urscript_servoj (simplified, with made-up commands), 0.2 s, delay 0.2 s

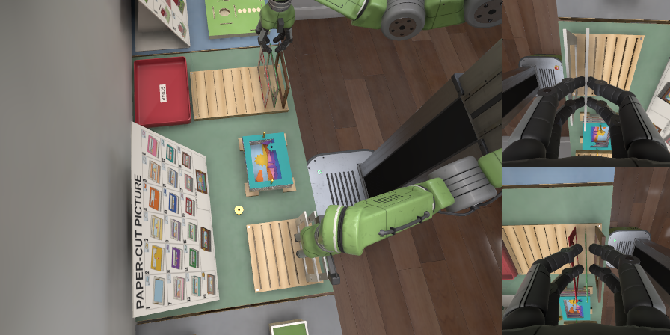R joints 20 -29 75 60 128 137 -72, 429 -323 162, 0 0 -100, -100 -1 0, 9, tips 19 -13 147, 18 12 147, -18 12 146, -18 -12 146. L joints 13 -25 60 76 124 143 -69, 425 277 147, 0 -1 -100, 100 0 0, 0, tips 18 6 146, 18 -7 146, -18 -7 146, -18 6 146. Torso joints 808. Base. Camera 621 342 941, -9 -34 -94, -99 13 5
right: servoj([0.3458, -0.4986, 1.3175, 1.0543, 2.2420, 2.3841, -1.2508])
right: rq_move(237)
right: set_thumb([0.019, -0.013, 0.147])
right: set_index([0.018, 0.012, 0.147])
right: set_middle([-0.018, 0.012, 0.146])
right: set_ring([-0.018, -0.012, 0.146])
left: servoj([0.2318, -0.4434, 1.0492, 1.3265, 2.1645, 2.5003, -1.2097])
left: rq_move(255)
left: set_thumb([0.018, 0.006, 0.146])
left: set_index([0.018, -0.007, 0.146])
left: set_middle([-0.018, -0.007, 0.146])
left: set_ring([-0.018, 0.006, 0.146])
set_torso([0.808])
set_base([0.000, 0.000, 0.0000])

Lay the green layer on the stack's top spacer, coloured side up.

right: set_index([0.018, 0.013, 0.146])
right: set_ring([-0.018, -0.013, 0.146])
left: servoj([0.1156, -0.4544, 0.9773, 1.5169, 2.2489, 2.4084, -1.0167])
left: set_thumb([0.018, -0.023, 0.126])
left: set_index([0.018, 0.035, 0.113])
left: set_middle([-0.018, 0.034, 0.114])
left: set_ring([-0.018, -0.034, 0.113])
set_base([0.000, 0.000, 0.0002])
